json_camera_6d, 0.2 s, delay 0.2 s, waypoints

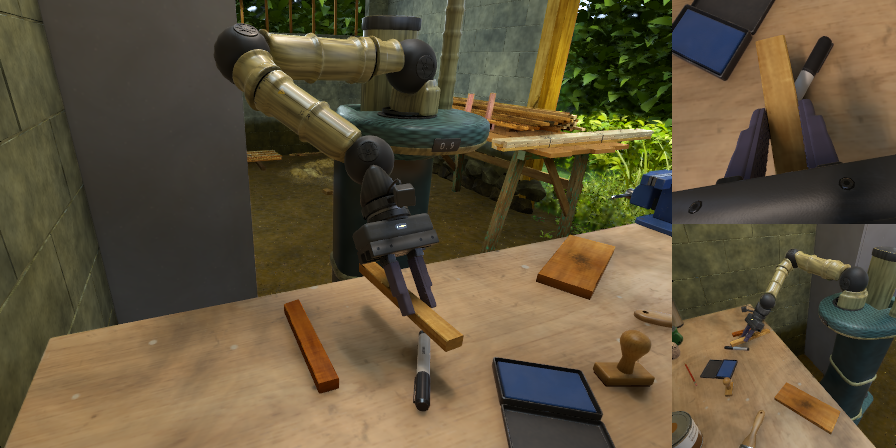R 113 110 542, 28 93 -25, -90 15 -42, 26. Camera 386, 1 -92 -39
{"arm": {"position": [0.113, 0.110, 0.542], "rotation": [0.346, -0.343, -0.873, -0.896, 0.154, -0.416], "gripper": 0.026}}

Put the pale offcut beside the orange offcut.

{"arm": {"position": [0.062, 0.116, 0.528], "rotation": [0.362, -0.345, -0.866, -0.887, 0.158, -0.433], "gripper": 0.000}}
